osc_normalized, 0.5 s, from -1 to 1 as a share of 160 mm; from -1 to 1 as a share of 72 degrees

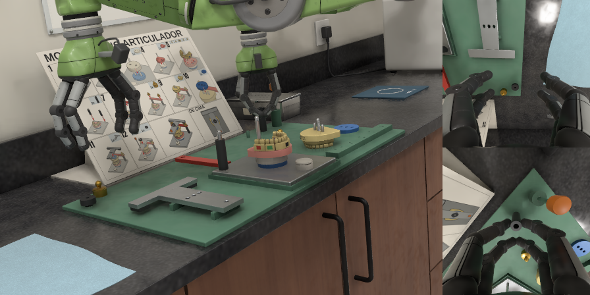R 659 -74 62, 0 0 -100, -69 -73 0, 13, tips 19 -14 147, 18 15 147, -18 5 146, -18 -7 146. L 569 421 144, 0 0 -100, -2 100 0, 80, tips 18 48 147, 18 -48 147, -18 -48 147, -18 48 146. Base. Camera -199 929 327, 68 -68 -25, -72 -68 -13

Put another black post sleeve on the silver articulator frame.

[-0.178, 0.225, 0.260, 0.003, 0.005, 0.000, 0.99, 0.000, 0.007, 0.000, 0.000, -0.018, -0.009, 0.000, -0.016, -0.007, 0.000, 0.014, -0.008, 0.000, 0.000, 0.000, 0.000, 0.000, 0.000, -0.28, 0.000, 0.000, 0.000, 0.000, 0.000, 0.000, 0.000, 0.000, 0.000, 0.000, 0.000, 0.000, 0.000, 0.000, 0.000]
